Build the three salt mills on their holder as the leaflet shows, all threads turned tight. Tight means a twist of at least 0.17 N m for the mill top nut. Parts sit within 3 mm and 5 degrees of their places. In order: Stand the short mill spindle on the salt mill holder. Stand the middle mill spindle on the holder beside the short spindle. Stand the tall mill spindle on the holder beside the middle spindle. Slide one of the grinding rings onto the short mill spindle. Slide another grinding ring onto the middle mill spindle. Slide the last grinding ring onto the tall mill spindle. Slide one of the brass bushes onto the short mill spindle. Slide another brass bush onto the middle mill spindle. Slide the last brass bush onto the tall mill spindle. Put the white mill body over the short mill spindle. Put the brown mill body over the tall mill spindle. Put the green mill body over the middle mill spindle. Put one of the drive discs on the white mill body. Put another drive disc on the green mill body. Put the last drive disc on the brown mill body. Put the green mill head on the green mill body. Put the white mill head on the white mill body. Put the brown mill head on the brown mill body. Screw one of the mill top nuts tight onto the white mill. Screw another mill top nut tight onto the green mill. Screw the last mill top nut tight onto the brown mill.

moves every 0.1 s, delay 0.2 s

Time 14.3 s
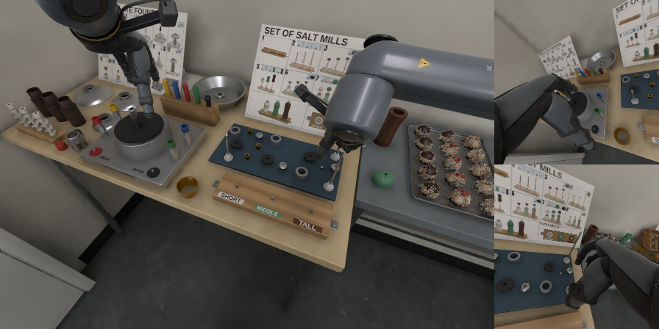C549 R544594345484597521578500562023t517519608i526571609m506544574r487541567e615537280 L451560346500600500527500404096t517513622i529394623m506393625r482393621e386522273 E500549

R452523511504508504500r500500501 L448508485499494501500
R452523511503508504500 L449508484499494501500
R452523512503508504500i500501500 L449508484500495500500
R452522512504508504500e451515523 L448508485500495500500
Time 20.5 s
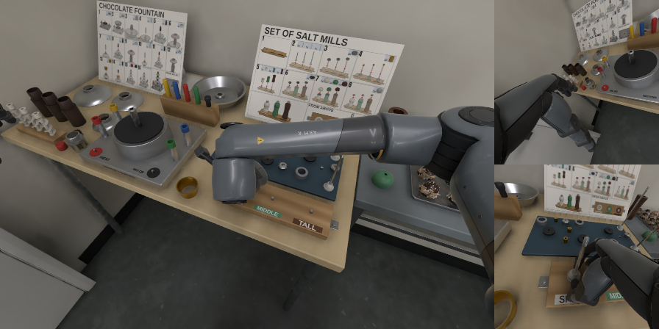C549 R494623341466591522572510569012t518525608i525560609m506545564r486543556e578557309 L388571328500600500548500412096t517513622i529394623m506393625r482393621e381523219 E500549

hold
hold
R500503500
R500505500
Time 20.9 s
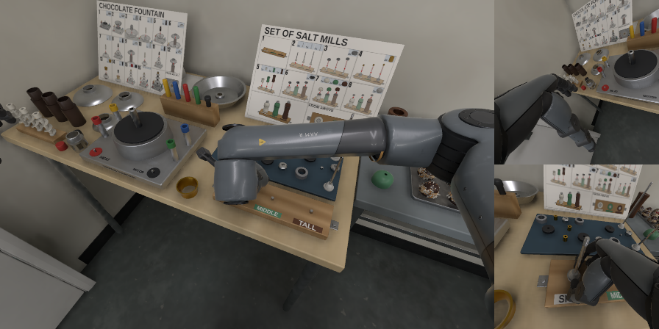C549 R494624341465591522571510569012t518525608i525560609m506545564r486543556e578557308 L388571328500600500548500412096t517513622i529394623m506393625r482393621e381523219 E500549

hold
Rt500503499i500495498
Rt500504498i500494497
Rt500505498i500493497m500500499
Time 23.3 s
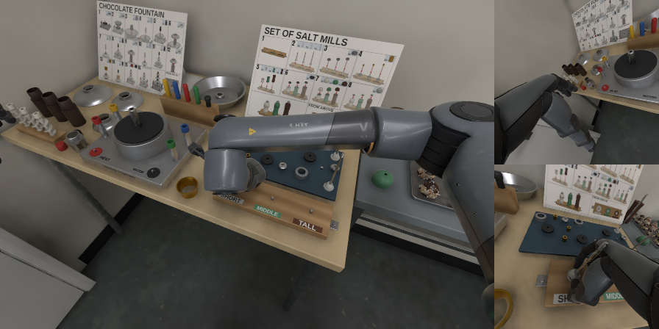C549 R494622341474595517572507569011t517525608i525560609m506545564r486543557e574555310 L388571328500600500548500412096t517513622i529394623m506393625r482393621e381523219 E500549

R500500500498500498500
R500500501499500497500
R500500500499500497500
R500500499498500498500
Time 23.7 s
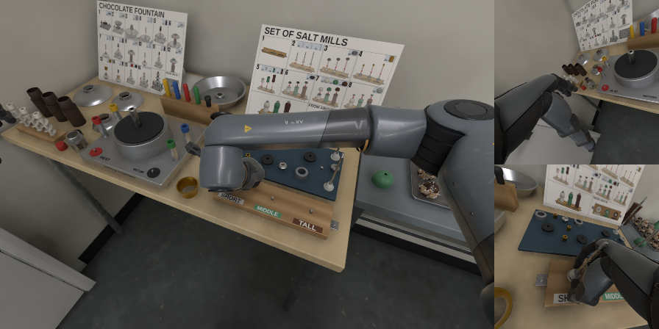C549 R494622341478596515573506568011t517525608i525560609m506545564r486543557e573555310 L388571328500600500548500412096t517513622i529394623m506393625r482393621e381523219 E500549

R500499500498500498500
R499499500499500497500
R499500500499500497500
R500500500499500498500
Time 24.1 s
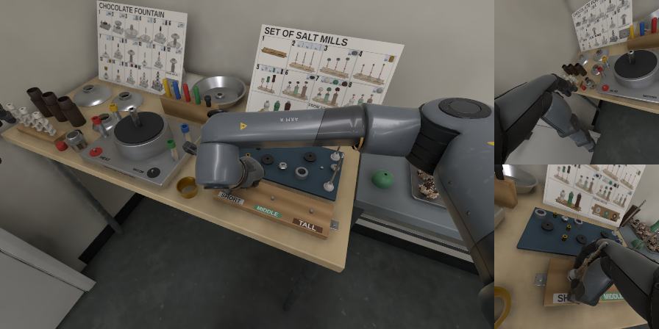C549 R494622341482598512573505568011t517525608i525560609m506545564r486543557e571555311 L388571328500600500548500412096t517513622i529394623m506393625r482393621e381523219 E500549

R500499500499500499500
hold
hold
R500500500
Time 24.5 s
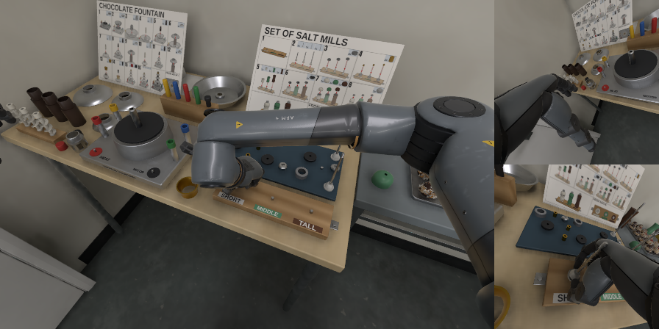C549 R494622341484598511573504568011t517525608i525560609m506545564r486543557e569554311 L388571328500600500548500412096t517513622i529394623m506393625r482393621e381523219 E500549

hold
R500502500501500500500
R501504500
R501505500501500500500
R501504500
R500503500
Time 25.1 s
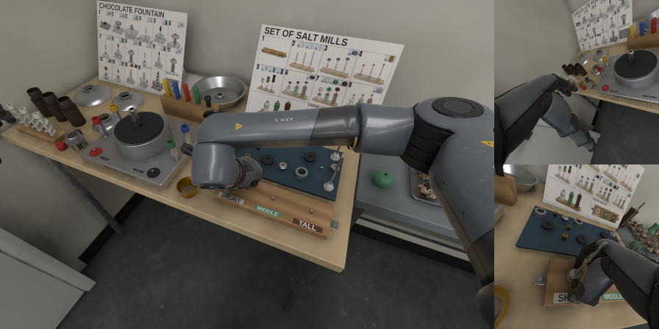C549 R494623341484598512573503568011t517525608i525560609m506545564r486543557e569555311 L388571328500600500548500412096t517513622i529394623m506393625r482393621e381523219 E500549

hold
R500500499
Ri500496498
Rt501502499i500495498
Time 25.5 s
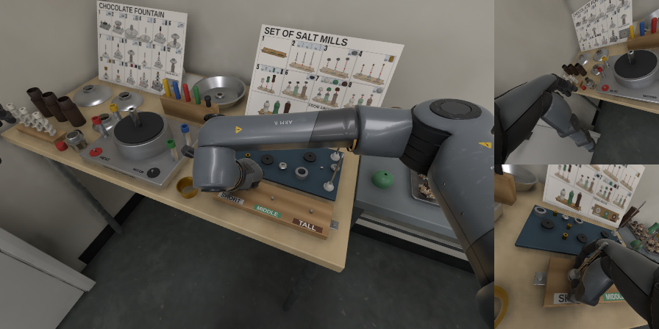C549 R494624341484598513573503568012t517525608i525560609m506545564r486543557e569555311 L388571328500600500548500412096t517513622i529394623m506393625r482393621e381523219 E500549

R500501499t501503498i500494497r500500499
R500502500t500504498m500500499
Rt500505498i499492496
R500502500i499491495
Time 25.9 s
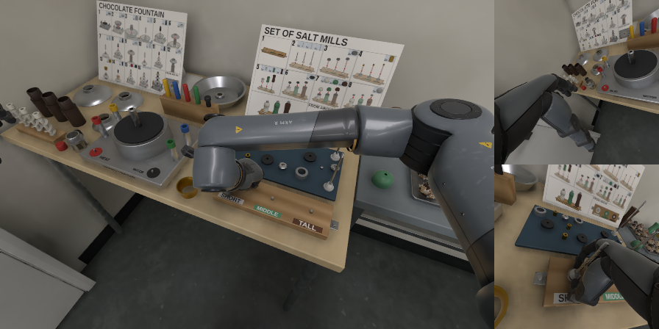C549 R494624341484598512573503568011t518525608i525560609m506545564r486543557e569555311 L388571328500600500548500412096t517513622i529394623m506393625r482393621e381523219 E500549

Rt501506497i499490495
hold
R500502500500501499500
R500502500500506499500
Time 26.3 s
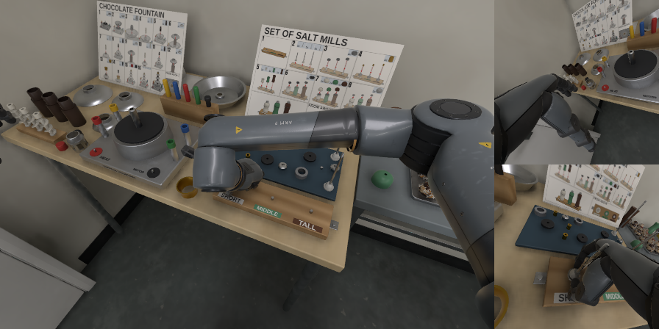C548 R494625341484598513573503568011t518526608i525561609m506545563r486543556e569555311 L388571328500600500548500412096t517513622i529394623m506393625r482393621e381523219 E500549

R500502500500512500500
R499502499500515500500e486502502
R499502500500516500500e483495503
R499502500500516500500e483492503
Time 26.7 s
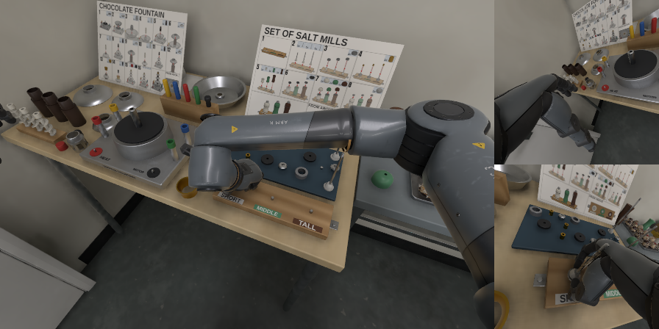C548 R494624341486598514579503562010t517526608i525561610m506545563r486543556e566556312 L388571328500600500548500412096t517513622i529394623m506393625r482393621e381523219 E500549

R499502500500515500500e485493502
R500502501500509500500
Re495493501
Le500501500
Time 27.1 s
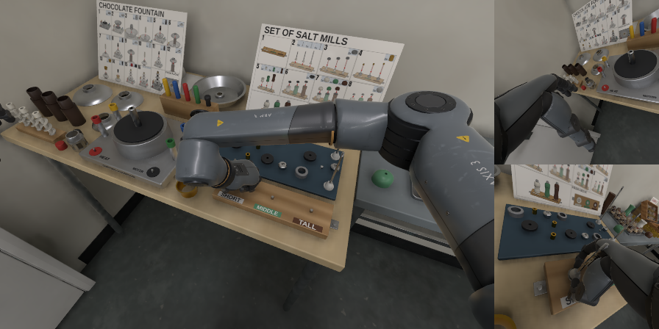C549 R494624341489598517591503542010t518527608i525561610m506545563r486543556e560553313 L388571328500600500548500412096t517513622i529394623m506393625r482393621e381523219 E500549

hold
hold
hold
R500502500t501503497i499492495
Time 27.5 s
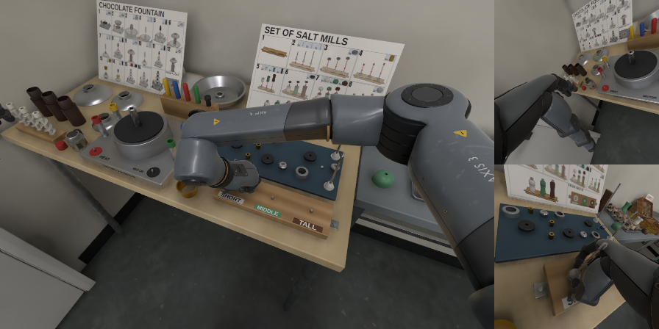C549 R494625341489598517592503540010t517527608i525561610m506545563r486543556e558551313 L388571328500600500548500412096t517513622i529394623m506393625r482393621e381523219 E500549

R500503499t501504497i499491495
Rt501503497i499492495
R500501500t501500498i500495497
hold
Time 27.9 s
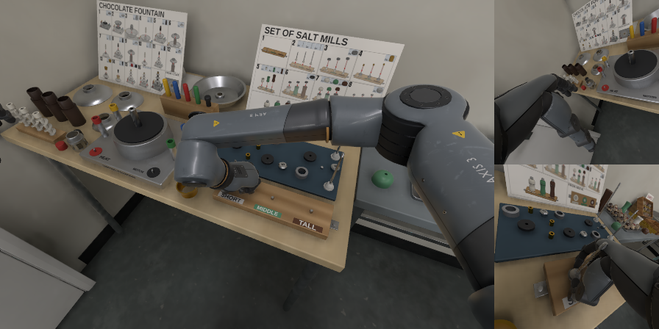C549 R494625341489598517592503540010t517527608i525561610m506545563r486543556e558551313 L388571328500600500548500412096t517513622i529394623m506393625r482393621e381523219 E500549

Rm500500501
Rt500500499i499496498
Rt500501500i500499500m500500501
Rt500500501i500501500m500500499
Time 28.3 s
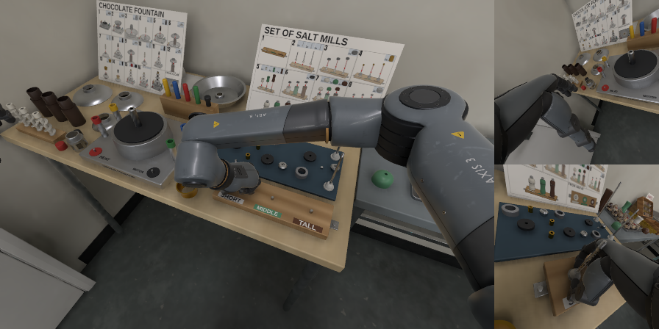C549 R494626341490598517592503540011t518525607i525561609m506545563r486543556e558551313 L388571328500600500548500412096t517513622i529394623m506393625r482393621e381523219 E500549

Rt500499500i500502500m500500499
Rt500498500i500503500
Rt500495500i501508500m500499503r500499502
Rt500492500i501511500m500499507r500498506
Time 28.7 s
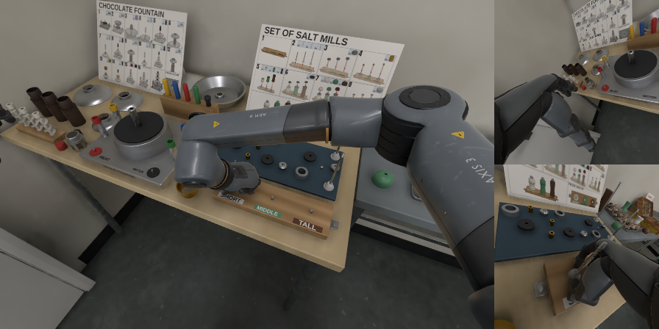C549 R494626341489598517592503540012t518525608i525562609m506545563r486543556e558551313 L388571328500600500548500412096t517513622i529394623m506393625r482393621e381523219 E500549

Rt500495500m500498507r500497507
Rt500499500m500500507r500498506
Rm500500505r500500504
Rr500500503
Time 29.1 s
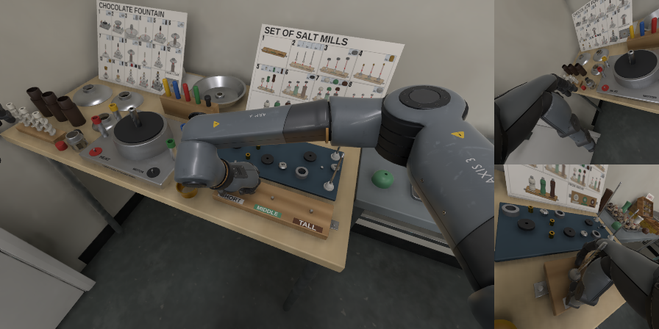C549 R494626341489598517592503540023t518518608i526572609m506543569r487541562e558551313 L388571328500600500548500412096t517513622i529394623m506393625r482393621e381523219 E500549

hold
hold
Rm500500501
R501498498
R504495491e503494500
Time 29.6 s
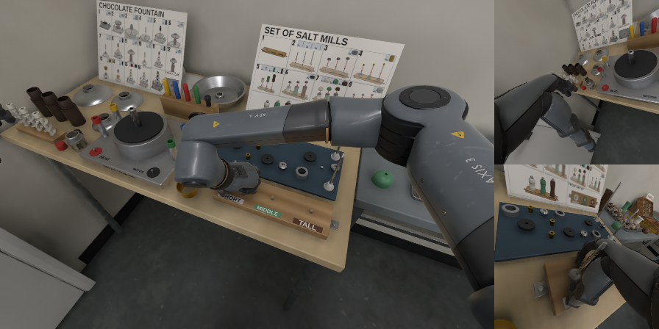C549 R494626341489598517592503540023t518519608i526573609m506543574r487540566e558551313 L388571328500600500548500412096t517513622i529394623m506393625r482393621e381523219 E500549

R508492485e505485500
R517491483501501500500
R526491486502502501500e520483498
R539495491502503501500e530479495 Le500501500
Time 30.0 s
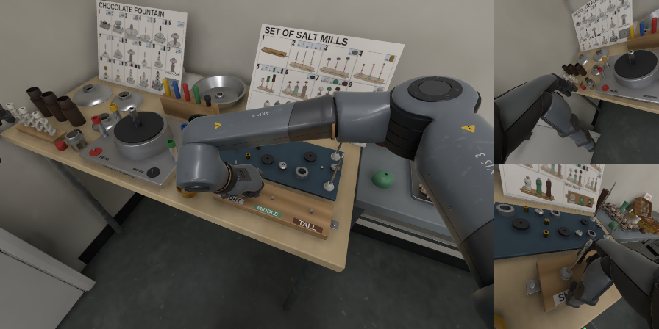C549 R497623336489598518592503540023t518519608i526573609m506543575r487540566e560548313 L388571328500600500548500412096t517513622i529394623m506393625r482393621e381523219 E500549

R549496497503504502500e540481490
R553497498504505502500
R554496498505505502500
R554497497505505502500
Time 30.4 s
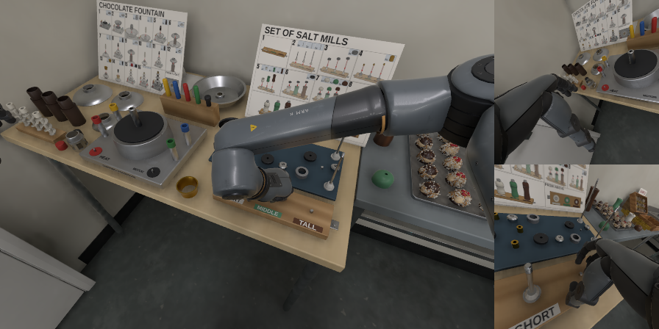C549 R515621333488597523594503535023t518519608i526573609m506543575r487540566e573540310 L388571328500600500548500412096t517513622i529394623m506393625r482393621e381523219 E500549

R553497498504505501500
R554497498504505501500
R554497498505504502500
R553498498505504502500
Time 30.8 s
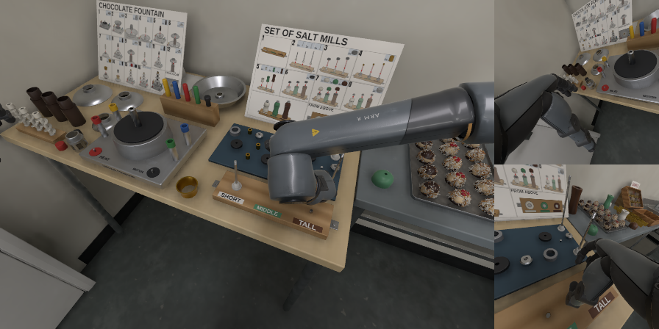C549 R538619333487594531596504529023t518519608i526573609m506543575r487540566e594535300 L388571328500600500548500412096t517513622i529394623m506393625r482393621e381523219 E500549

R548501501504504501500
R528509509503503501500
R507514515
R498511512
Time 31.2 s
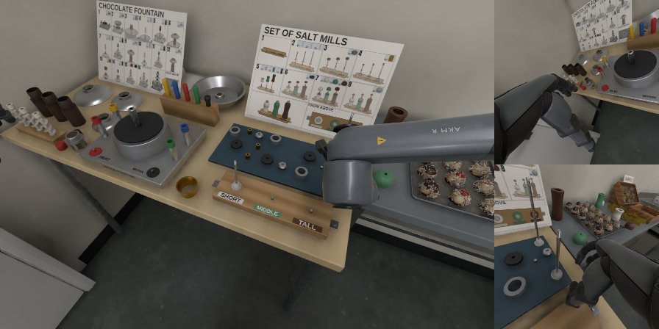C548 R559619334486591538597505523023t518519608i526573609m506543575r487540566e611532284 L388571328500600500548500412096t517513622i529394623m506393625r482393621e380523219 E500549

R498504505
hold
hold
hold
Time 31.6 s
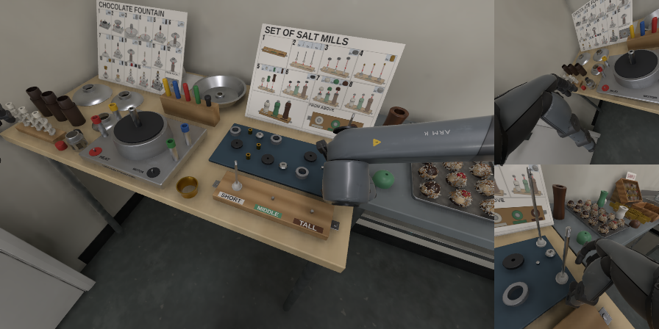C549 R559623337486591539597505523023t518519608i526573609m506543575r487540566e611534284 L388571328500600500548500412096t517513622i529394623m506393625r482393621e381523218 E500549

hold
R495506509
R491511516500501500500
R493514515
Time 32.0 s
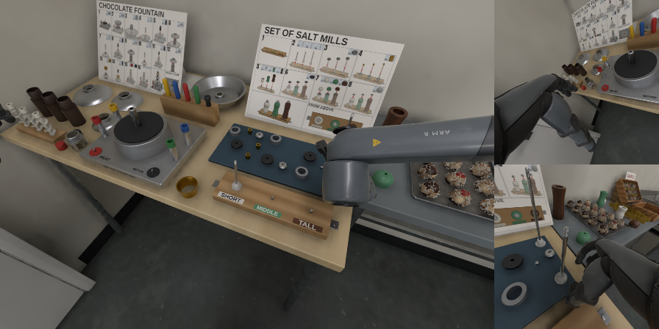C549 R559623338486591539597505523023t518519608i526573609m506543575r487540566e610534285 L388571328500600500548500412096t517513622i529394623m506393625r482393621e381523219 E500549

R496514509
R498509504
hold
hold
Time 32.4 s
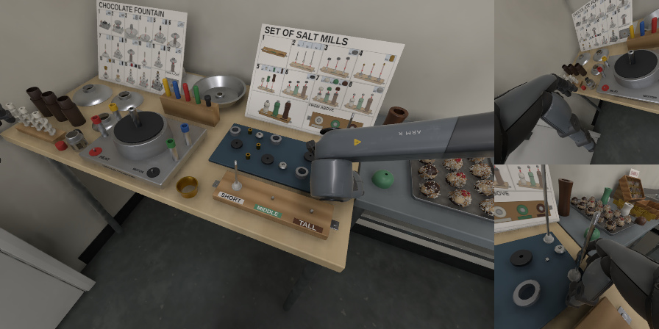C549 R556629343486591539597505522023t518519608i526573609m506543575r487540566e606538290 L388571328500600500548500412096t517513622i529394623m506393625r482393621e381523218 E500549

hold
Rt500503500i500497500
Rt500505500i500495500
hold
Ri500495500
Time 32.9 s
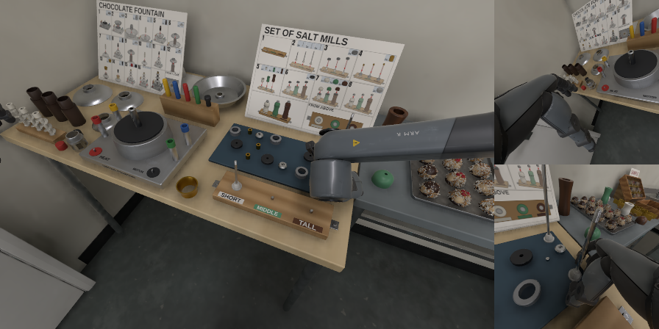C549 R556629343486591539597505522021t518521608i526572609m506543575r487540566e606538291 L388571328500600500548500412096t517513622i529394623m506393625r482393621e381523219 E500549

Ri499495500
Rt499501500i499495500
Rt499502500i499495500
Rt499498500i499495500
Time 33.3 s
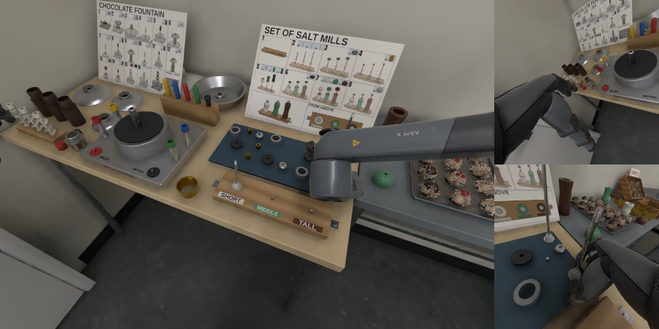C549 R556629343486591539597506522014t518525608i526566609m506543575r487540566e606538291 L388571328500600500548500412096t517513622i529394623m506393625r482393621e381523219 E500549

Rt500498500i500495500
Rt500502500i500498499
R500500500t501506499i500498498m500500498r500501499
R500497500m500500497r500500498
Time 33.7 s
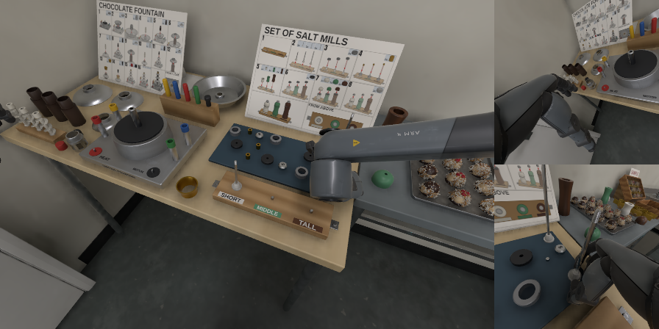C549 R556629343486591539597505522012t517523608i525561609m506543575r487540566e606538291 L388571328500600500548500412096t517513622i529394623m506393625r482393621e381523219 E500549

R500493500t500506498i499495497r500500497
R500490500i500493497m500500497r500500497
R500490500t501504498i500494497m500500497r500500497
R500490500m500500497r500500497
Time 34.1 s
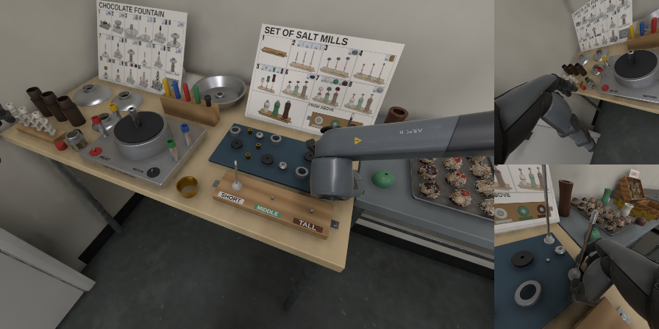C549 R556627343486591539597505522011t517526608i525563609m506543572r487540564e606538290 L388571328500600500548500412096t517513622i529394623m506393625r482393621e381523219 E500549

R499489500m500500497r500500497
R493488498m500500497r500500497
R484487495
R468491491m500500497r500501498
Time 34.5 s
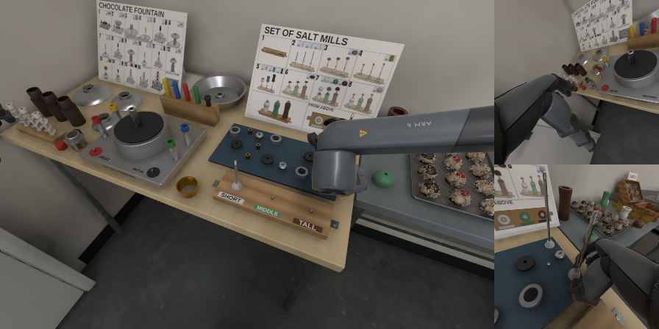C549 R556623343486591539597505522010t517526608i525563610m506544568r487540560e607535289 L388571328500600500548500412096t517513622i529394623m506393625r482393621e381523219 E500549

R455496487
R450498486
R449498486m500501499r500502499
R450499485
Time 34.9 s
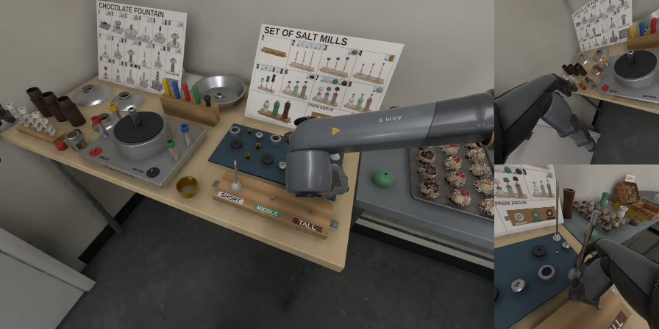C549 R541619338486591539597505522010t517526608i525563610m506544565r487541558e600536296 L388571328500600500548500412096t517513622i529394623m506393625r482393621e381523219 E500549

R453500486
R466506490
R481513494500500500500t501505498
R493510497t501504498
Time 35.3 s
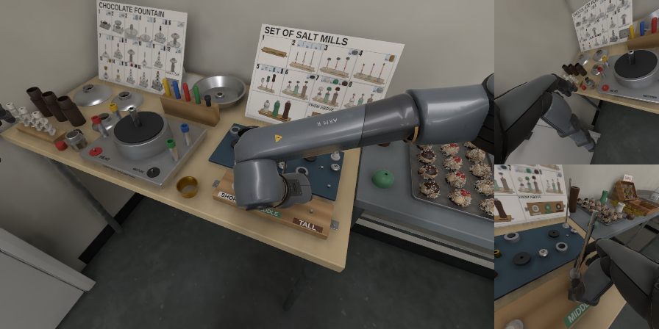C549 R520619332486591539597505522011t517526608i525563610m506544564r486543557e583541307 L388571328500600500548500412096t517513622i529394623m506393625r482393621e381523219 E500549

R499503499
Rt502504498
hold
R500500500
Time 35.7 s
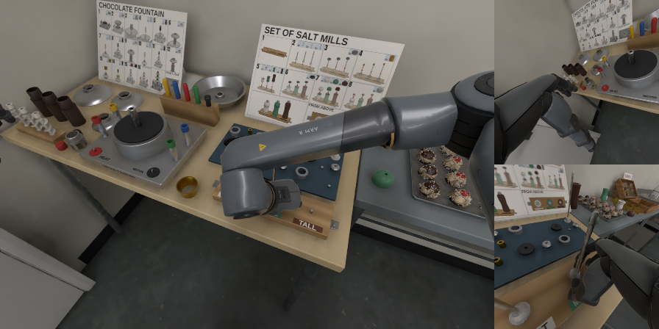C549 R517623331487591539597505522011t517527608i525563610m506544564r486543557e577545309 L388571328500600500548500412096t517513622i529394623m506393625r482393621e381523219 E500549

R500501500500500501500
R501501500500500502500
R501502500499500503500
R500503499499500503500
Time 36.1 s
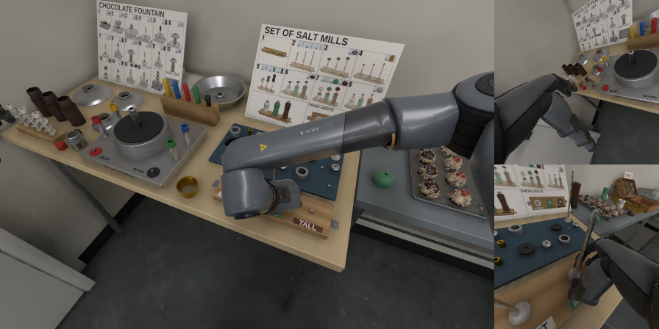C549 R517623331486591539597506522011t517526608i525563610m506544564r486543557e577545309 L388571328500600500548500412096t517513622i529394623m506393625r482393621e381523219 E500549

R500504499
R500504500
hold
R500501500
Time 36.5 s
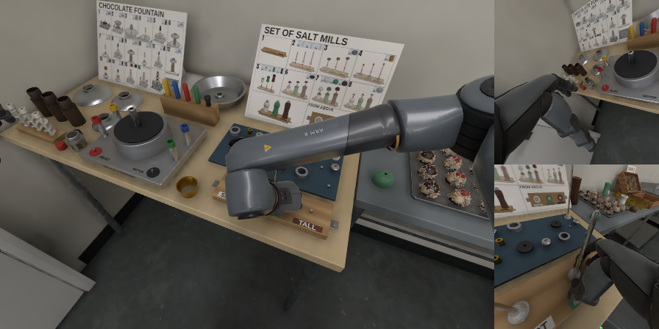C549 R517624331483591538597509522011t517526608i525563610m506544564r486543557e579545309 L388571328500600500548500412096t517513622i529394623m506393625r482393621e381523219 E500549

hold
hold
R500502500
R500504500
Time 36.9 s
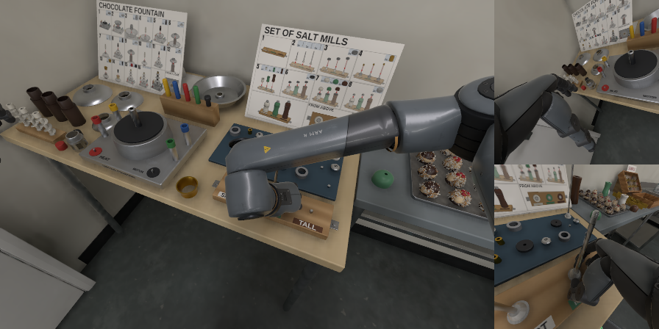C549 R517625331483591538597509522011t517526608i525563610m506544564r486543557e579546309 L388571328500600500548500412096t517513622i529394623m506393625r482393621e381523219 E500549

hold
hold
hold
Rt501502499i500497499
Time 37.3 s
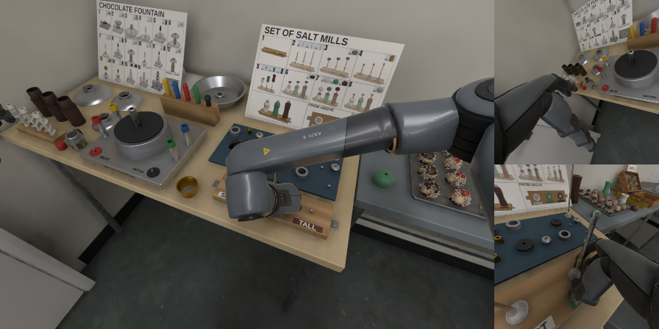C549 R517626331483591538597509522011t517526608i525563609m506544564r486543557e578546309 L388571328500600500548500412096t517513622i529394623m506393625r482393621e381523219 E500549

Rt500500499i500499500
Rt500499500i500501500
Rt500498500i500502500
Rt500497500i500503500
Rt500493501i501508500m500499504r500499503
Rt500494500i501509500m500499507r500498506
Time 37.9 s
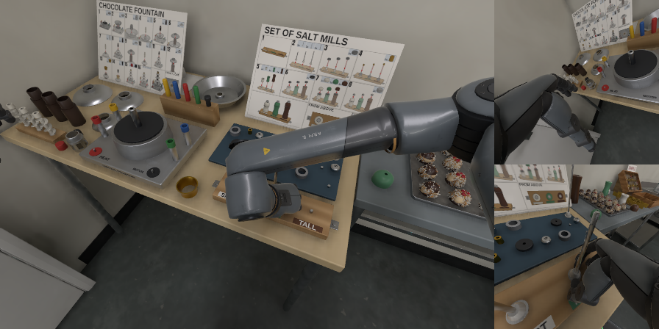C549 R517626331483591538597509522012t517525608i525563610m506544564r486543557e578546309 L388571328500600500548500412096t517513622i529394623m506393625r482393621e381523219 E500549

Rt500497499m500499507r500498507
Rm500500506r500499506
Ri500501499
Rm500501503r500500502
